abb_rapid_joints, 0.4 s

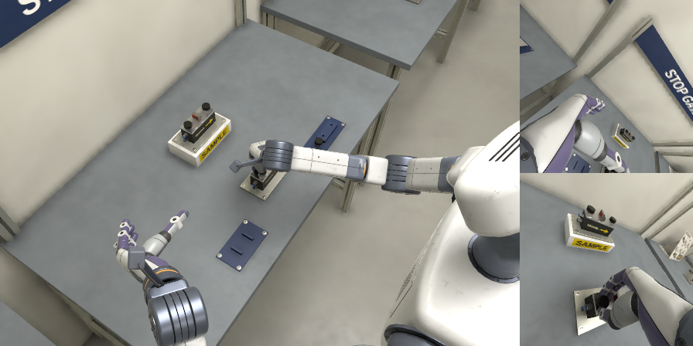R joints 30 22 -34 91 0 -92 68, 603 -229 77, 0 1 -100, 77 -64 0, 17, tips 13 30 124, 24 62 125, 6 61 124, -10 42 56, -22 42 51. L joints 35 41 -7 127 54 -78 114, 554 181 443, 40 -88 -25, -79 -47 39, 96, tips 15 12 123, 21 -106 124, 4 -106 125, -13 -107 122, -28 -104 102. Torso joints 834. Camera 168 422 1175, 32 -48 -82, -84 -55 0
T_ROB_R: MoveAbsJ [30.2,21.5,-34.4,91.3,-0.5,-91.7,68.2], vmax, fine, tool0;
T_ROB_R: g_MoveTo 16.6;
T_ROB_R: Set_thumb [13.0,30.2,123.9];
T_ROB_R: Set_index [23.5,62.2,125.1];
T_ROB_R: Set_middle [5.9,61.4,124.1];
T_ROB_R: Set_ring [-9.6,41.7,56.5];
T_ROB_R: Set_little [-21.6,41.8,50.9];
T_ROB_L: MoveAbsJ [35.0,41.2,-7.2,127.3,54.1,-78.4,113.6], vmax, fine, tool0;
T_ROB_L: g_MoveTo 96.0;
T_ROB_L: Set_thumb [15.0,12.0,123.1];
T_ROB_L: Set_index [21.1,-105.6,124.2];
T_ROB_L: Set_middle [4.0,-106.2,125.3];
T_ROB_L: Set_ring [-12.6,-106.9,121.5];
T_ROB_L: Set_little [-28.2,-104.4,102.2];
Set_torso [834.4];

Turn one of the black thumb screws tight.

T_ROB_R: MoveAbsJ [33.9,12.2,-32.1,81.7,-11.1,-105.5,85.8], vmax, fine, tool0;
T_ROB_R: g_MoveTo 1.5;
T_ROB_R: Set_thumb [17.9,51.2,117.0];
T_ROB_R: Set_index [22.3,51.3,121.1];
T_ROB_R: Set_middle [5.7,55.2,121.3];
T_ROB_R: Set_ring [-10.6,42.3,55.7];
T_ROB_R: Set_little [-21.1,41.7,50.9];
T_ROB_L: MoveAbsJ [35.0,41.1,-7.2,127.4,54.1,-78.4,113.6], vmax, fine, tool0;
